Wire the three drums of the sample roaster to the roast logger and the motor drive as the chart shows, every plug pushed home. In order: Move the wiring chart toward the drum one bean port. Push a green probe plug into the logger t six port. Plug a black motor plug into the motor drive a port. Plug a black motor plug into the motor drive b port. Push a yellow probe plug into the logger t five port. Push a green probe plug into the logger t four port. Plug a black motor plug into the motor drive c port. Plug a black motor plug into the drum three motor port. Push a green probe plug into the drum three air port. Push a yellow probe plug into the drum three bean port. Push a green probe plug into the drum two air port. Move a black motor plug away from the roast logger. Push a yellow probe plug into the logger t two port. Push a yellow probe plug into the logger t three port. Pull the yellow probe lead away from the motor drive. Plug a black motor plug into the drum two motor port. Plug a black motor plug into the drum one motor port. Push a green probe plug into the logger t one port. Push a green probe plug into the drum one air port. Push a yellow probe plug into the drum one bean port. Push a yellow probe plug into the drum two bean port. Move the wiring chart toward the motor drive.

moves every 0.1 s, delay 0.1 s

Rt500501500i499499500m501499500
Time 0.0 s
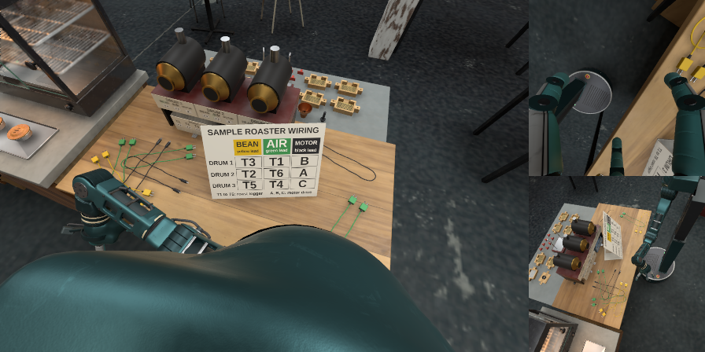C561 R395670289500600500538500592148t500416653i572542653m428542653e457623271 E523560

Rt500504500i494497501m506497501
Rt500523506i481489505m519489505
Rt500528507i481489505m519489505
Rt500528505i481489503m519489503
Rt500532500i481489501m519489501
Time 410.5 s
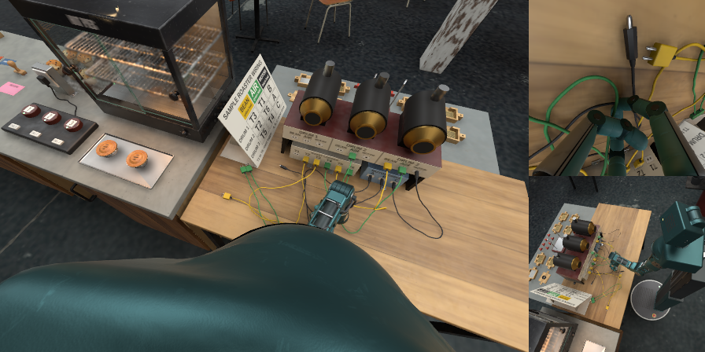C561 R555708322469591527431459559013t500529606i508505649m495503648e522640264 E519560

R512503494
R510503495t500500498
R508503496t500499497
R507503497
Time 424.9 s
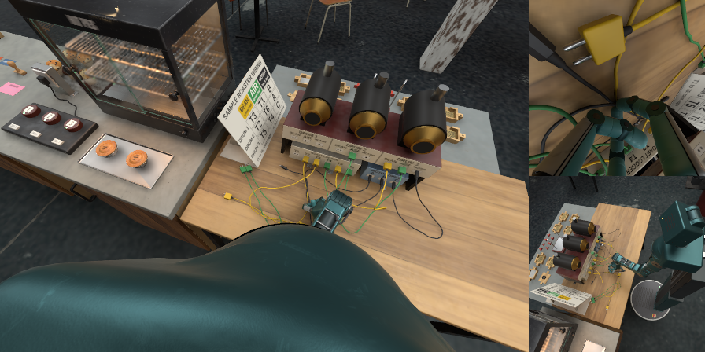C561 R548708330476579557469438573013t500530607i506504648m494503648e517642258 E519560

hold
R500500500t500500498
hold
hold
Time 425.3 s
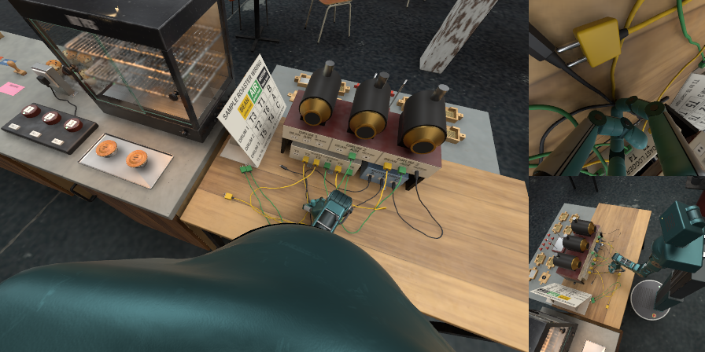C561 R548708330476579557469438573012t500530605i506503648m494503648e517642258 E519560

R500499500
R500496499
R501494498t500500501
R501493497
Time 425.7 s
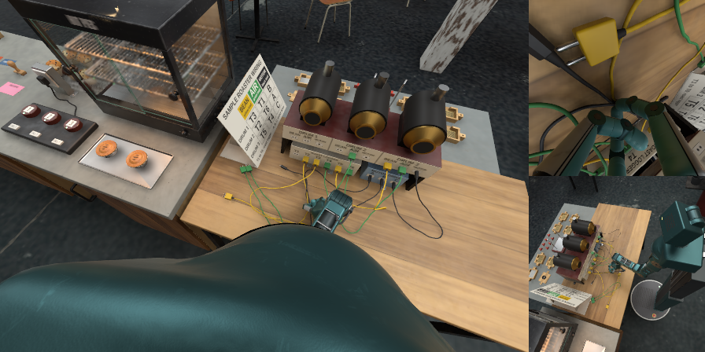C561 R548706330476579557469439573012t500530605i506503648m494503648e517642257 E519560

R501494497t500500501
R501495497t500500501
hold
Rt500499498
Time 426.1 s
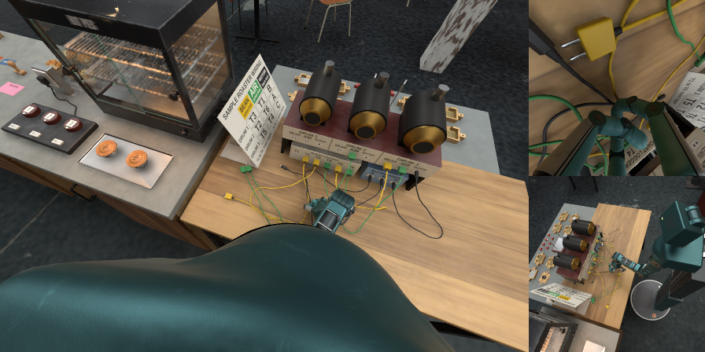C561 R548704329476579557469439573012t500530606i506503648m494503648e517642257 E519560

hold
hold
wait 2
R501499498500501500500t500501501
R501499495
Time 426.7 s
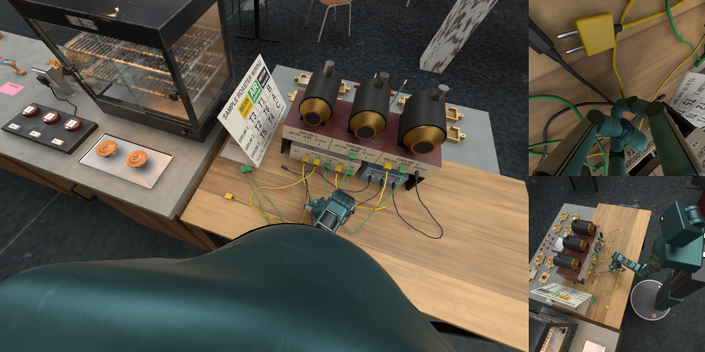C561 R548704329476579557469439573012t500529604i506503648m494503648e517642257 E519560

R501499491500502500500t500501502
R501498488
R502498487t500500501
R501498487500501500500t500499498
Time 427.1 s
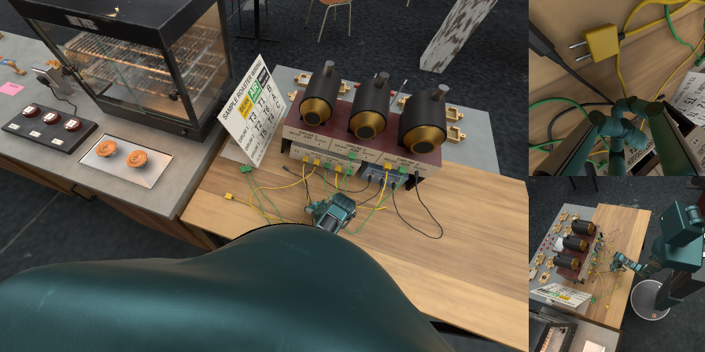C561 R549704324477579557471438573012t500530606i506503648m494503648e515643253 E519560

R501498487
R502498487500501500500
R502499487500501500500
R502499487500501500500
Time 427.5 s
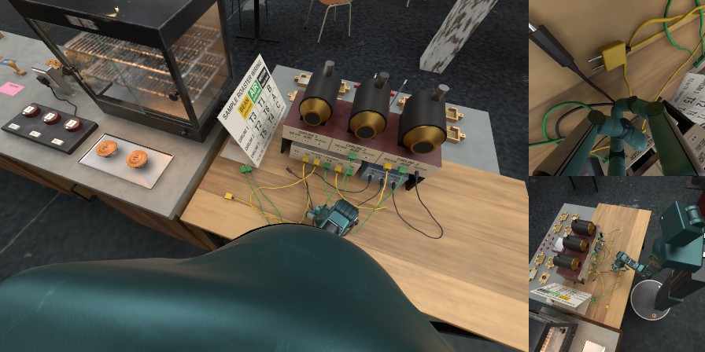C561 R550703319478579558472438574012t500529604i506503648m494503648e513643250 E519560

R502500488500501500500t500500501
R502500489500501500500
R502499492500501500500t500501502
R501500494
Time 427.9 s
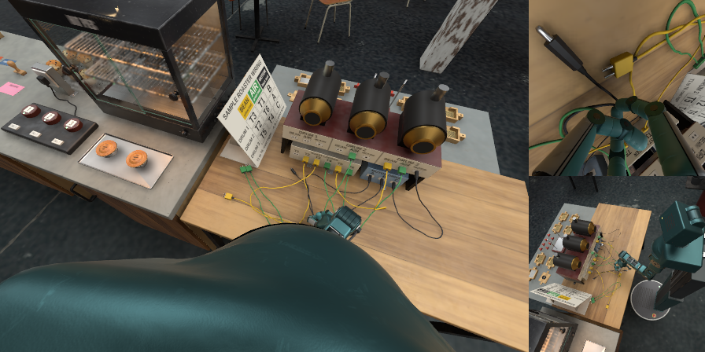C561 R551703315479579558473438574012t500529605i506503648m494503648e511644247 E519560

R501500495
Rt500499498
hold
R500500499
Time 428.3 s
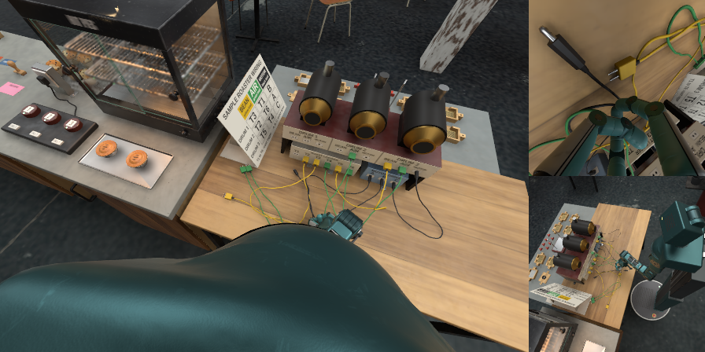C561 R551703313479579558473438574012t500529605i506503648m494503648e511644247 E519560

hold
hold
hold
Rt500501501
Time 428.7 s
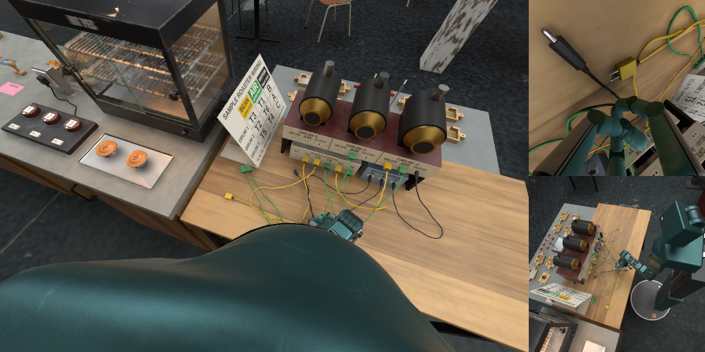C561 R551703313479579558473438574012t500529605i506503648m494503648e511644247 E519560

Rt500501502
R500500498
R501500496
R502500495500499500500t500500498
R502500495
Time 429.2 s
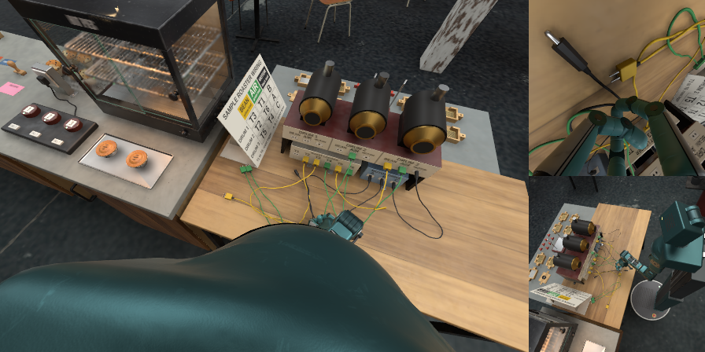C561 R551703312479579558473438574012t500529606i506503648m494503648e511644246 E519560

R502500494500499500500t500499498
R502500494500499500500
R503499495500499500500t500500501
R503499495500499500500
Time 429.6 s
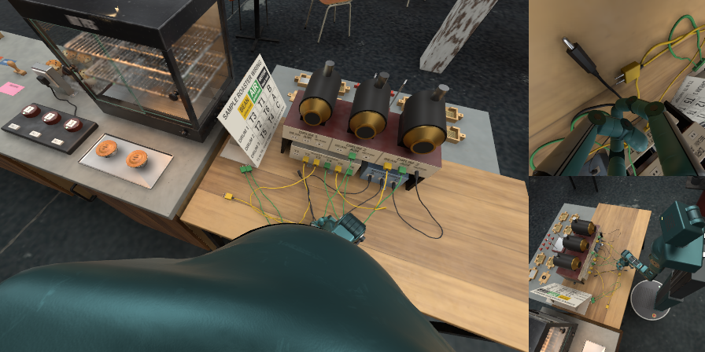C561 R552703309478579558472438573012t500529604i506503648m494503648e510644246 E519560

R503500494500498500500
R502500494t500500501
R502500495500499500500t500500501
R503500495500499500500t500500501
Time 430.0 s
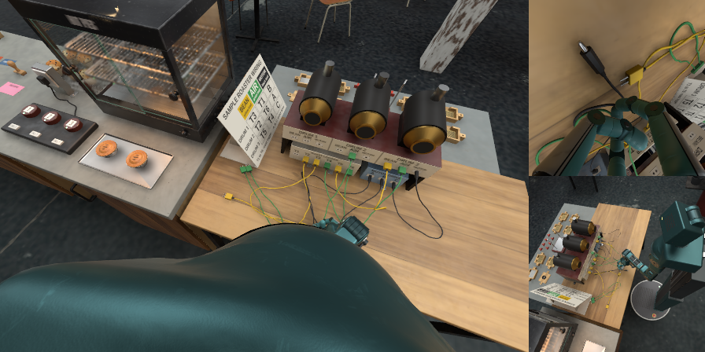C561 R553703307477579557471438573012t500529606i506503648m494503648e510644245 E519560

R503500495500498500500t500500498
R503500495
R503500495500498500500
R504500495
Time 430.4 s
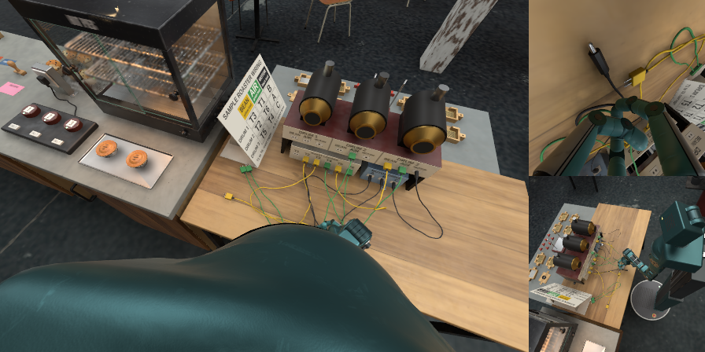C561 R554703305475579557469438572012t500529604i506503648m494503648e511644245 E519560

R504500495500498499500
R504500495t500500501
R503500495500498500500t500500502
R504499495500498500500t500500502
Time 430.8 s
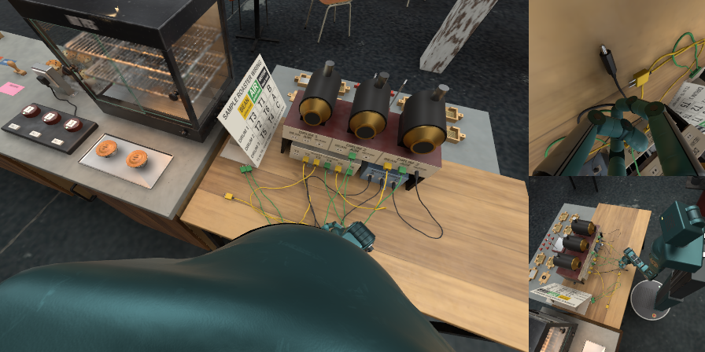C561 R556703303474579556467438571012t500529604i506503648m494503648e511644245 E519560

R504500496500498500500t500500502
R504500496500498500500
R504500496t500500498
R504500495499498500500
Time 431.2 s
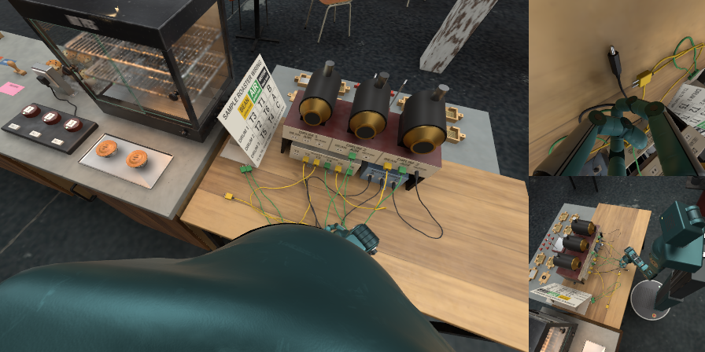C561 R557703301472579555465438570012t500529607i506503648m494503648e512644246 E519560

R504500495
R504500496500498500500
R504500496
R505500496500498500500t500500501
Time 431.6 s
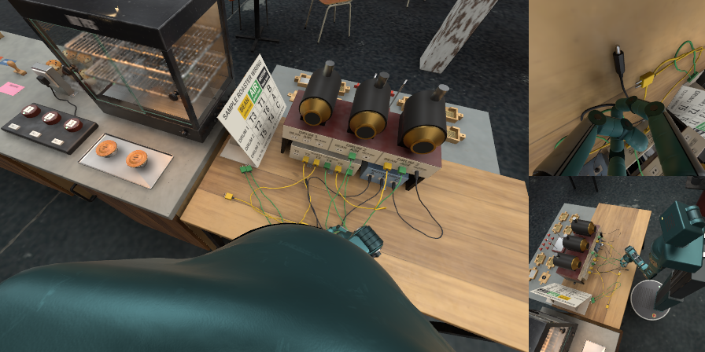C561 R559703299471579554463438569012t500529604i506503648m494503648e513644246 E519560

R505500496
R505499496500498500500t500500502
R505499496
R505500496500499500500
